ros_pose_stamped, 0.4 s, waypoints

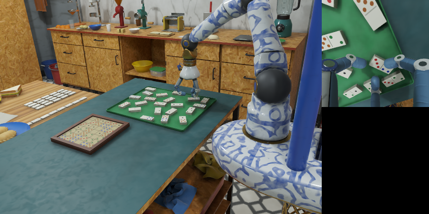R 460 -201 32, 0 0 -100, -86 -52 0, 38, tips 0 -27 133, 23 13 133, -23 13 133. Base. Camera -110 892 546, 51 -75 -42, -84 -54 -5
pose: {position: {x: 0.4597, y: -0.2009, z: 0.0317}, orientation: {x: 0.871, y: -0.492, z: -0.002, w: 0.000}}
gripper: {position: 0.0376}
thumb: {thumb_x: 0.0000, thumb_y: -0.0271, thumb_z: 0.1329}
index: {index_x: 0.0231, index_y: 0.0133, index_z: 0.1325}
middle: {middle_x: -0.0231, middle_y: 0.0132, middle_z: 0.1325}
base: {forward: 0.0000, left: 0.0000, turn_left: 0.000}

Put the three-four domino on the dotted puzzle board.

pose: {position: {x: 0.4596, y: -0.2014, z: 0.0154}, orientation: {x: 0.871, y: -0.492, z: -0.002, w: -0.004}}
gripper: {position: 0.0375}
thumb: {thumb_x: 0.0000, thumb_y: -0.0251, thumb_z: 0.1329}
index: {index_x: 0.0222, index_y: 0.0127, index_z: 0.1325}
middle: {middle_x: -0.0222, middle_y: 0.0127, middle_z: 0.1325}
base: {forward: 0.0001, left: -0.0001, turn_left: 0.000}
